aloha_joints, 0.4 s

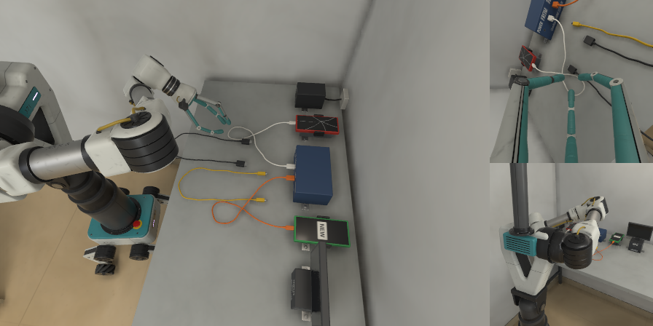R joints 106 -1 -110 119 56 -100 -45, 556 131 85, 69 -16 -71, -69 15 -71, 33, tips 0 -23 199, 20 11 200, -20 11 199. Torso joints 253. Base. Camera 639 -474 781, -1 54 -84, 100 -3 -3
[1.857, -0.009, -1.912, 2.082, 0.973, -1.748, -0.794, 0.19, 0.000, -0.023, 0.199, 0.020, 0.011, 0.200, -0.020, 0.011, 0.199, 0.253, 0.000, 0.000, 0.000]

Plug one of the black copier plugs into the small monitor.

[1.855, -0.019, -1.912, 2.070, 0.976, -1.748, -0.798, 0.19, 0.000, -0.023, 0.199, 0.019, 0.011, 0.200, -0.020, 0.011, 0.199, 0.253, -0.036, -0.079, -0.002]
